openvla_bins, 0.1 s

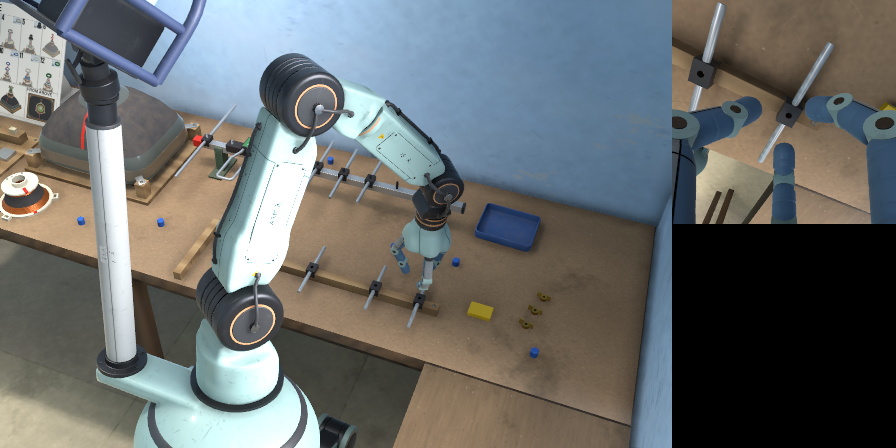R 168 99 1529, -6 71 71, 91 34 -26, 38, tips 0 -27 146, 23 13 146, -24 14 146. Base. Camera 1915, 0 -74 -68

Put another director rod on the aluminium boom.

129 134 125 128 126 126 69 128 128 128 128 128 128 128 128 128 128 128 128
